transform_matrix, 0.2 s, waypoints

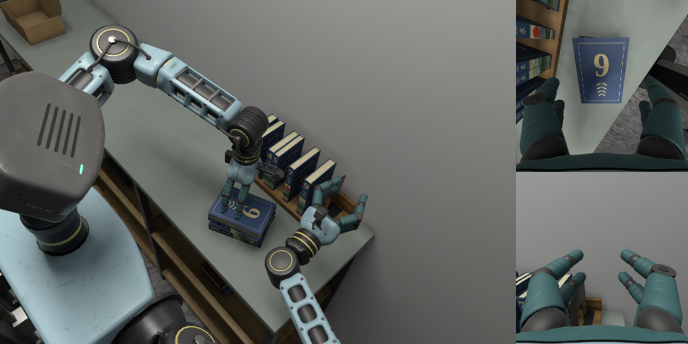R 559 -173 1047, 99 9 14, 9 -100 0, 50, tips 19 -33 131, 19 33 131, -19 33 131, -19 -33 131. L 440 30 953, 0 0 -100, -93 -37 0, 112, tips 19 66 131, 19 -66 131, -19 -66 131, -19 66 131. Base. Camera 34 -370 1748, 47 41 -78, 72 -69 7
right matrix: -0.139 0.089 0.986 0.559 -0.013 -0.996 0.088 -0.173 0.990 -0.001 0.139 1.047; gripper: 0.050; thumb: 0.019 -0.033 0.131; index: 0.019 0.033 0.131; middle: -0.019 0.033 0.131; ring: -0.019 -0.033 0.131
left matrix: 0.371 -0.929 0.001 0.440 -0.929 -0.371 0.003 0.030 -0.003 -0.002 -1.000 0.953; gripper: 0.112; thumb: 0.019 0.066 0.131; index: 0.019 -0.066 0.131; middle: -0.019 -0.066 0.131; ring: -0.019 0.066 0.131
base: 0.000 0.000 0.000

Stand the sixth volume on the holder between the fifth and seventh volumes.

right matrix: -0.139 0.089 0.986 0.558 -0.013 -0.996 0.088 -0.173 0.990 -0.001 0.139 1.047
left matrix: 0.371 -0.929 0.001 0.441 -0.929 -0.371 0.003 0.027 -0.003 -0.002 -1.000 0.949
